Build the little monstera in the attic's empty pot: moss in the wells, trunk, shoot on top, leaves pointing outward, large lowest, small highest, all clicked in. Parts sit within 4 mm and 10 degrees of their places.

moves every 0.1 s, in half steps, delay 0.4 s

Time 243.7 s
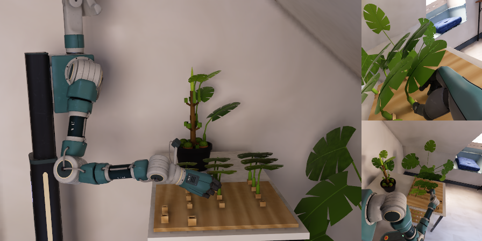C511 R527630627548550572582504443016t515525625i515568625m507543574r490540566l478539560e404615629

R518524532e510500495
R516522527e510500495
R513518524
R507510515500500500500
R502504507
hold
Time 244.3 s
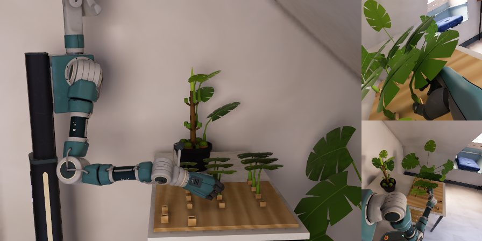C511 R530634633548550572582504443016t515525625i515568625m507543574r490540566l478539560e406616630

Rt500506500i500495500
hold
Rt500506500i500495500
Rt500506500i500495500
Rt500505500i500495500
Rt500505500i501495500
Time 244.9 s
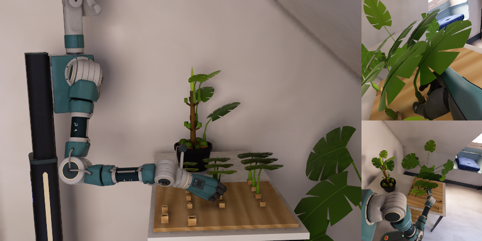C511 R532636636548550572582504443014t515526625i515567625m507543574r490540566l478539560e408616631

Ri500498500
Rt500507498i501493498l501500499
Rt501513495i502487495m500500497r500500497l501500497
Rt502517493i503482493
R499498502502500501500m500500497r500500497l501500497
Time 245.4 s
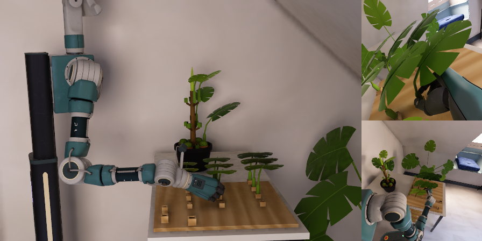C511 R532636636548550572582504443002t515535625i516560626m507543574r490540566l478539560e408616631

R500490500506500500500t502518494m500500497r500500497l501500497
R499486497509500499500m500500497r500500497
R499490497509500499500t502517494m500500497r500500497l500500498
R498494499508500501500m500500497r500500497l500500498
hold
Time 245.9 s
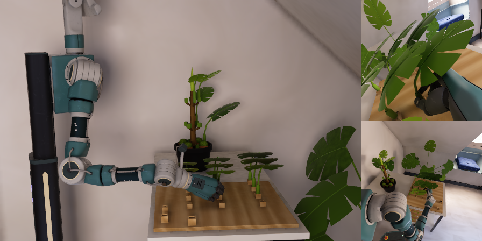C511 R532636636548550572582505443000t515536624i516559625m507543571r490540563l479539557e408616631

Rm500500497r500501498l500501498
hold
hold
R500496500503500499500m500501498r499501499l500501499
R499492496506500500500
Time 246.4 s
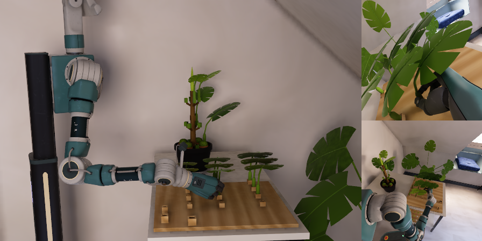C511 R532634635548545576582509443000t515537624i516559625m507544567r491539559l479539553e408616630

R498488487506500500500
R499488478r500502499l500501499
R498492471
R493492466499498497500
R480482456499496497500
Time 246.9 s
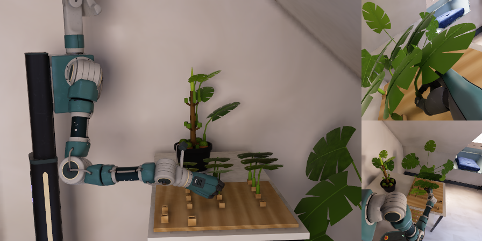C511 R532632634548542577582511444000t515537624i516558625m507545563r490541557l478541551e408615629

R466468453501494496500
R449448458502490494500
R442434472500486494500
R444426495499482496500
R456426516499482497500
